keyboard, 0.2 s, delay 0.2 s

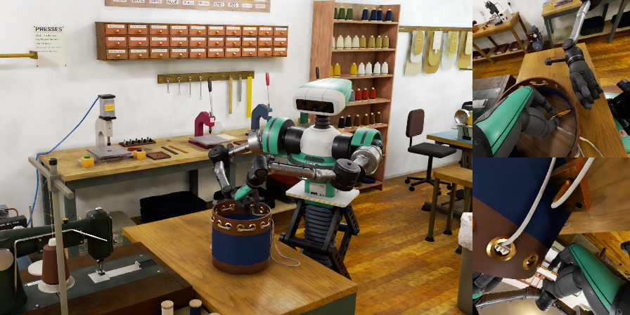R 120 662 1830, 52 -57 -63, 42 82 -39, 8, tips 15 30 125, 15 63 125, 7 43 74, -10 40 66, -22 39 59. L 75 661 1756, 32 94 15, 82 -19 -54, 0, tips 16 -37 124, 17 -56 126, 6 -45 63, -10 -43 56, -22 -42 51. Base. Camera 1708, 0 25 97, 100 -2 0

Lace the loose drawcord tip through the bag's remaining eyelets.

R> f3 s1 e1 l1 L> f1 e1
